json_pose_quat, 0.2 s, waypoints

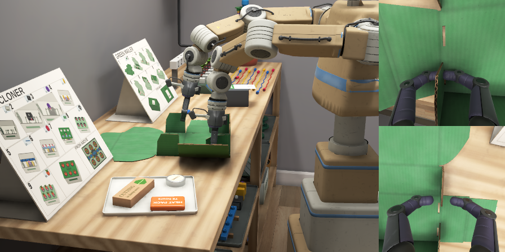R 559 -145 852, 19 0 -98, -1 -100 0, 30, tips 0 -24 130, 0 23 131. L 450 103 808, 7 13 -99, -1 -99 -13, 0, tips 0 9 128, 0 -6 130. Base. Camera 439 1738 1409, 5 -95 -29, -100 -5 0
{"right": {"position": [0.559, -0.145, 0.852], "rotation": [0.000, -0.995, 0.007, -0.095], "gripper": 0.030, "thumb": [0.000, -0.024, 0.130], "index": [0.000, 0.023, 0.131]}, "left": {"position": [0.450, 0.103, 0.808], "rotation": [0.067, -0.997, 0.010, -0.035], "gripper": 0.000, "thumb": [0.000, 0.009, 0.128], "index": [0.000, -0.006, 0.130]}, "base": [0.000, 0.000, 0.000]}

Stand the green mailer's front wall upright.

{"right": {"position": [0.562, -0.145, 0.851], "gripper": 0.022, "thumb": [0.000, -0.021, 0.130], "index": [0.000, 0.018, 0.131]}, "left": {"position": [0.449, 0.103, 0.803], "rotation": [0.063, -0.997, 0.011, -0.040], "gripper": 0.001, "thumb": [0.000, -0.005, 0.119], "index": [0.000, 0.019, 0.110]}, "base": [0.000, -0.001, 0.000]}
